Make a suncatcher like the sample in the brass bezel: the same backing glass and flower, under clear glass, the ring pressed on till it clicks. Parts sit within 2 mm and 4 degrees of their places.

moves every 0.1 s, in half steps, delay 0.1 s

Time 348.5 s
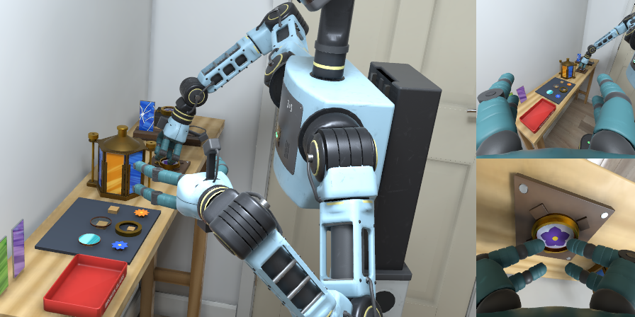C523 R465690684466594494516500401025t519480609i519521609m481520609r481480609e542589695 L489614496455511589589503545112t519566631i519434631m481434631r481566631e562662472

R502442480500496500500
R502420465500494500500e535470490
R502400446500492500500e540468487
R502388432498492499500
R503386417498492499500
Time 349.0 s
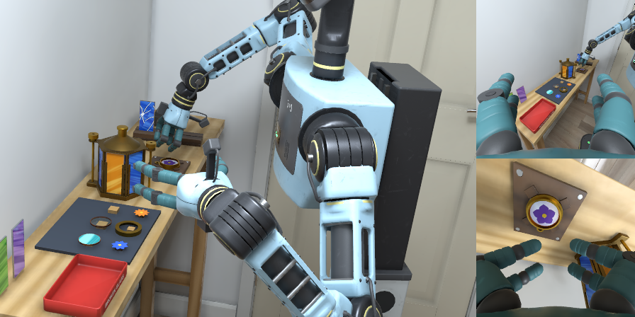C523 R465673676466594493520500402032t519476609i519524609m481524609r481475609e549583693 L489614496455511589589503545112t519566631i519434631m481434631r481566631e562662472

R501390408498492499500
R499400397500492500500
R495410389500492500500
R489426381498490499500
R481442373498490499500
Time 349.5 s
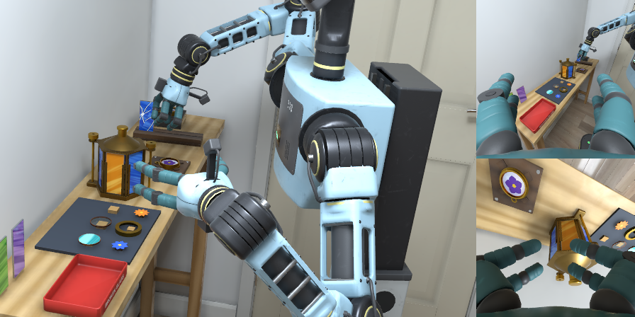C523 R465654658467594492525501403032t519476609i519524609m481524609r481475609e551580691 L490614495455511589589503545112t519566631i519434631m481434631r481566631e562662472

R473466366498490499500
R465488363497492501500
R458512365497494501500e333716492
R452528370497496501500
R449544375497494501500
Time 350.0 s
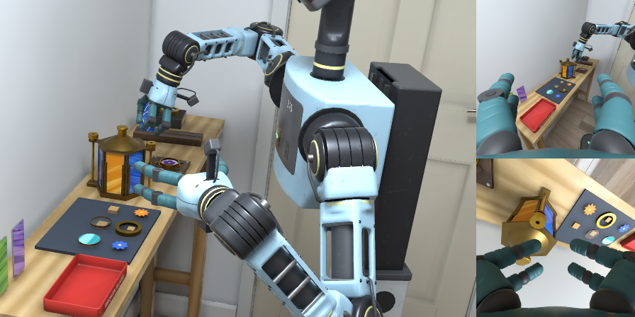C523 R458650630468594490531500405032t519476609i519524609m481524609r481475609e528602696 L489614495455511589589503545112t519566631i519434631m481434631r481566631e562662472

R451556376499494502500
R451568382499492502500
R449576388
R448584398499492502500
R448590404499492502500
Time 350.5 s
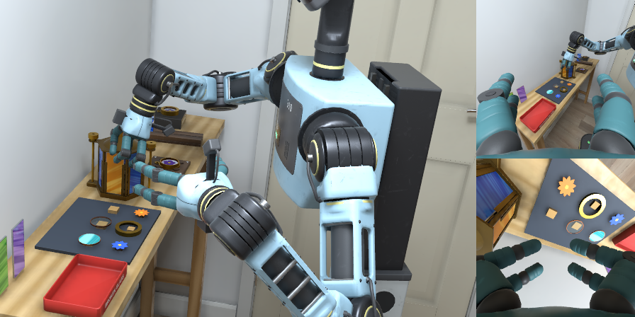C523 R446665604469594488535499406032t519476609i519524609m481524609r481475609e500637673 L489614495455511589589503545112t519566631i519434631m481434631r481566631e562662472

R451590416
R457586428501494503500
R468572448
R478554468499496502500
R490532484
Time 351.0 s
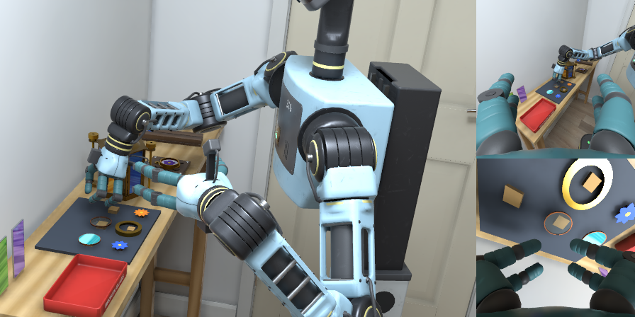C523 R438680590469594487539500408032t519476609i519524609m481524609r481475609e495644661 L489614495455511589589503545112t519566631i519434631m481434631r481566631e562662472

hold
R500506500
hold
hold
hold
